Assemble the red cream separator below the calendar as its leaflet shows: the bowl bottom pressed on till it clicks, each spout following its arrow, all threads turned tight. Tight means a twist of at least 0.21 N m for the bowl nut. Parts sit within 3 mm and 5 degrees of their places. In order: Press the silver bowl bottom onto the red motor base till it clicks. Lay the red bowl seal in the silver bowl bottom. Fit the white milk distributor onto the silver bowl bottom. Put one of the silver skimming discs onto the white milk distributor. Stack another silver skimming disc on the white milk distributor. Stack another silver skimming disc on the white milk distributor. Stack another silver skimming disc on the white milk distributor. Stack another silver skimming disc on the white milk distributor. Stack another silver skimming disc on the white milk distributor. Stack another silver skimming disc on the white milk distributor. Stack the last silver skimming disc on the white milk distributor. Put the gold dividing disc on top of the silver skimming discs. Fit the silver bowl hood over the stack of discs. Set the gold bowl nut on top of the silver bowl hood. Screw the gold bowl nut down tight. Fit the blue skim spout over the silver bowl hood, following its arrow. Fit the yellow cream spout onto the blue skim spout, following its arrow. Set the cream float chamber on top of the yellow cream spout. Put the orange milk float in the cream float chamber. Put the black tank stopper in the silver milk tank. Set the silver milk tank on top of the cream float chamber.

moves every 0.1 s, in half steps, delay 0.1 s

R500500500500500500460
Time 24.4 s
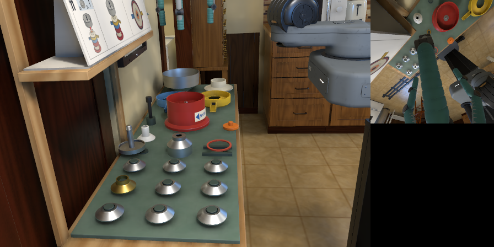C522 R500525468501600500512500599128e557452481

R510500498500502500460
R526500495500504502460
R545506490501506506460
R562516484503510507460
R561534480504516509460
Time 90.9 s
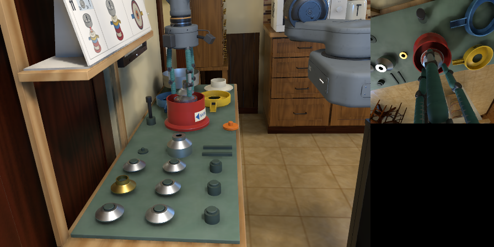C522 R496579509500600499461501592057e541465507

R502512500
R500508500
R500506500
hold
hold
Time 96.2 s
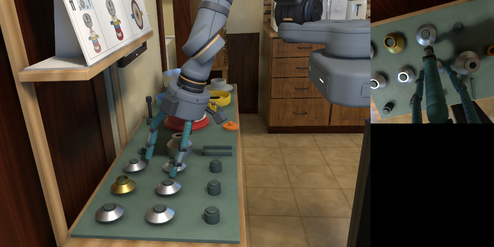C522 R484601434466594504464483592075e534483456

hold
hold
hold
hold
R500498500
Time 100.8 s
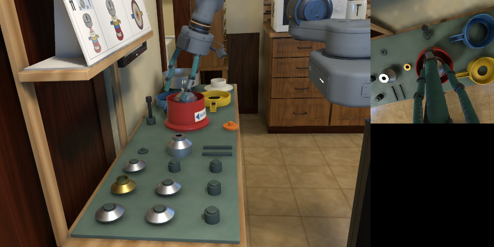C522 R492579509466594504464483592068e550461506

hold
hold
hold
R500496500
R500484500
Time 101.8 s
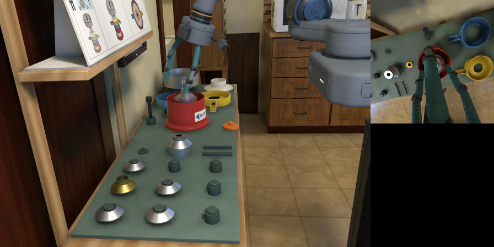C522 R493571508466594504464483592080e557457505

R511482406
R502494392
R495502385498500498500
R491506386e474508448
R487510386
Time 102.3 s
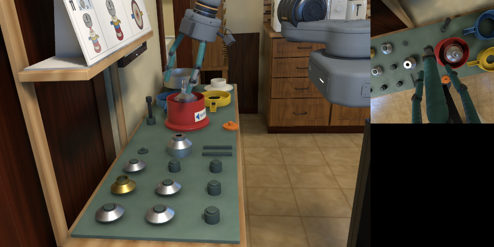C522 R495566484466594504464483592080e559454493

R487514388
R483518387
R483520387
R482522391
R482524391
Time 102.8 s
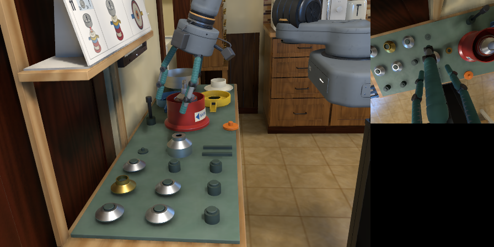C522 R491570454467594505465483592080e549458475

R480528392
R478530392
R479536396
R479540400
R480544416
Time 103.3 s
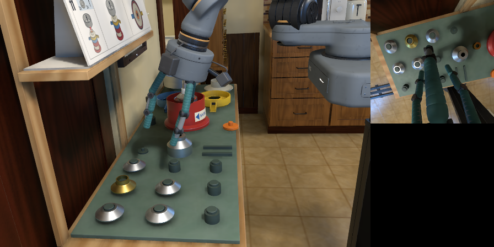C522 R486579425467594505465483592080e539467453

R482546436
R487542464
R493534485
R496522499
R498514502
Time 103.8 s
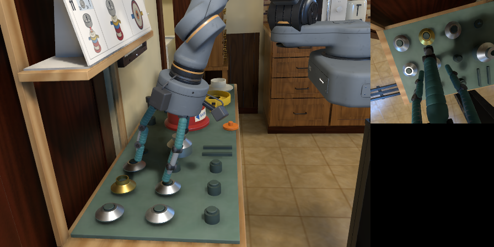C522 R483590410467594505465483592080e533478439

R498508502
hold
hold
hold
R500514500
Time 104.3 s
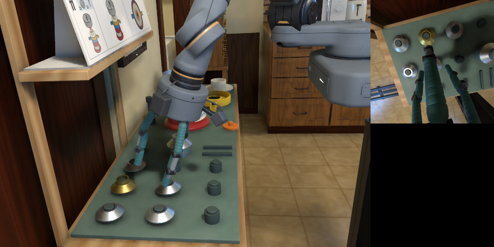C522 R482592410466594504464483592080e533479439

R498530500
R498536500
R498532500
R498524500
R498516500
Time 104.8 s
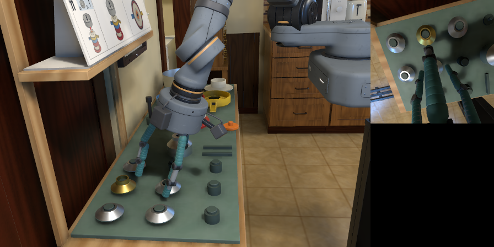C522 R482599411466594504464483592080e531484437

R500510500
hold
hold
hold
R500500500500500500476
hold
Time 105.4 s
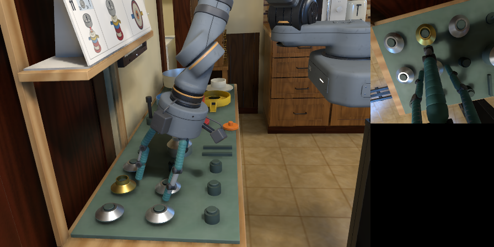C522 R482601411466594504464483592080e530486437

hold
hold
hold
hold
hold
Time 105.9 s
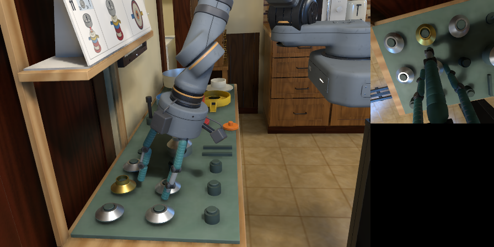C522 R482601411466594504464483592068e530486437

hold
R500492500
R500478500
R502466510
R504460530
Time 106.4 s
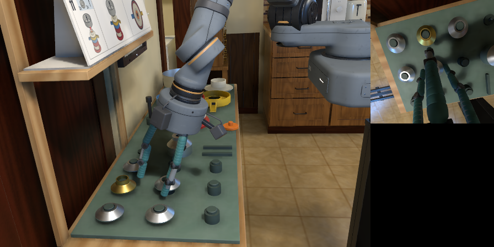C522 R482598411466594504464483592068e531484437

R504458554
R509456580
R511456594
R510458600
R510460600
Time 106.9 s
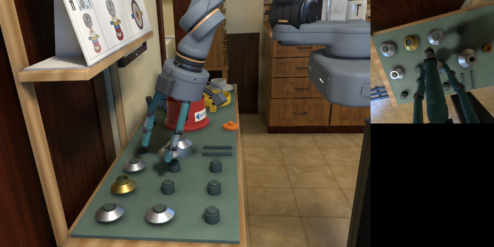C522 R484586429465594503464484592068e535473452

R510462600
R510464600
R510466600
R510466600
R511466602
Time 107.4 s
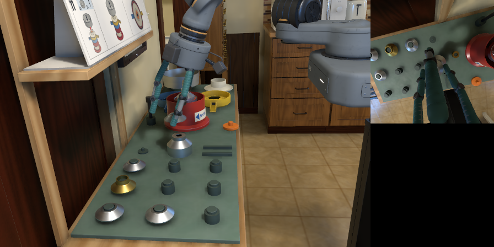C522 R486576456466594503464484592068e543462473

R511466602502500500500
R511466602
R509466602
R509468602
R511470602
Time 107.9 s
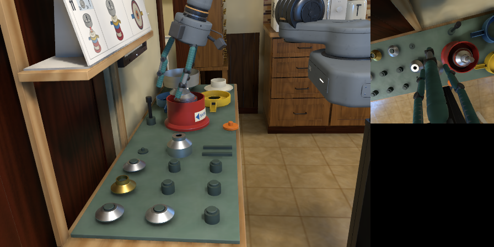C522 R489567483466594503464484592068e553456491

R511470602
R509472594
R507480580
R504494556
R503512528
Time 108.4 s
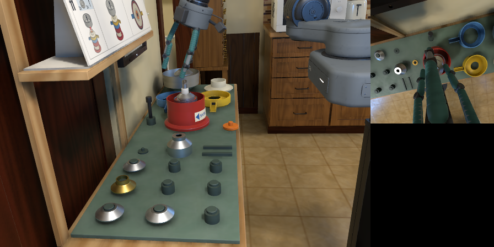C522 R492560507466594503464484592068e563454504

R499520508
R500518500
R500510500
hold
hold
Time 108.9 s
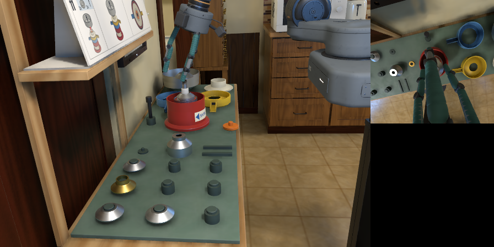C522 R492564509466594504464484592068e561455506

hold
R500508500
R500516500
R500526500
R500532500
R500538500
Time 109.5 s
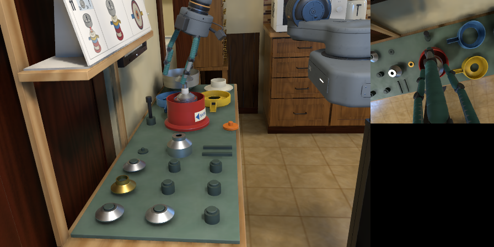C522 R492567509467594504464484592068e559456506

R500540500
R500536500
R500528500
R502520500
R500514500
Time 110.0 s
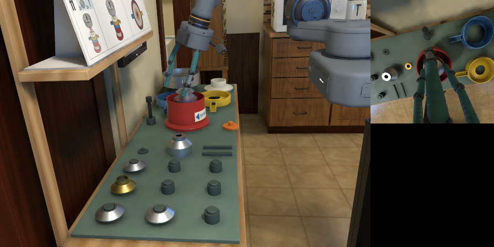C522 R492577509466594504464484592068e552459506

R500510500
R500508500
hold
R500504500
Re505504503
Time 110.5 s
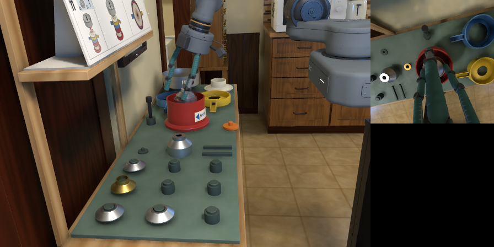C522 R492579509466594503464484592068e549460506

hold
hold
hold
R498500500
hold
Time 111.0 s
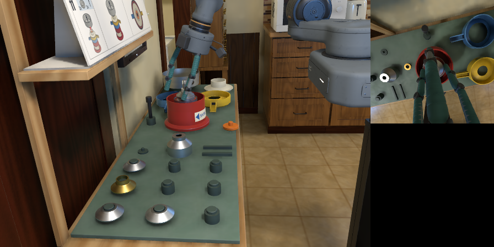C522 R492579509466594504464484592068e550461506

hold
hold
R500502500500500500512
hold
hold
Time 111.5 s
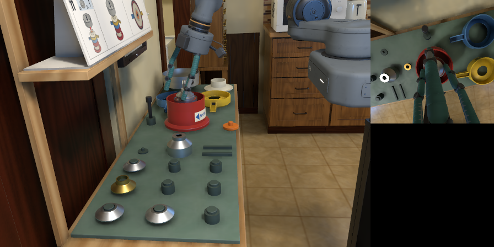C522 R492579509466594504464484592068e550461506

hold
R500498500
R500488500
R502474500
R506458499
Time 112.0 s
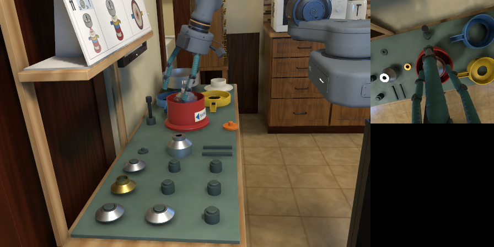C522 R492578509467594504464484592080e551460506

R509448494
R513448473
R515456448
R509470419
R503486398
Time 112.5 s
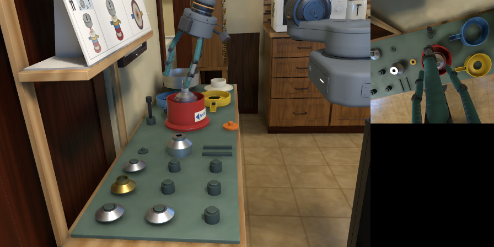C522 R495566504466594504464483592080e562455503

R498498389
R493506387
R491512388
R489516388
R487520388
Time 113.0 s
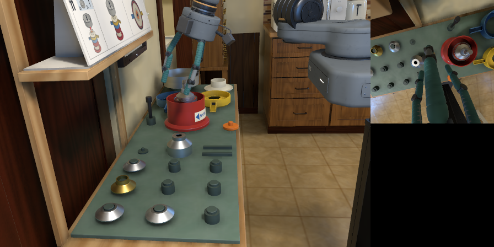C522 R494565475466594504464483592080e557453488

R485522389
R484522391
R484524391
R484526391
R482526393
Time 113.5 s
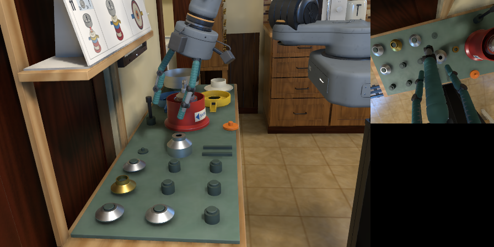C522 R490571446466594505464483592080e546458468

R480526394
R480528394e474540426
R480530394
R481532396
R481532396
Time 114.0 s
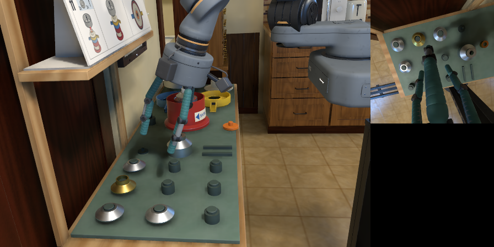C522 R485579417467594505464483592080e538468446

R479532396
R480530406
R483530420
R486526446
R491522471
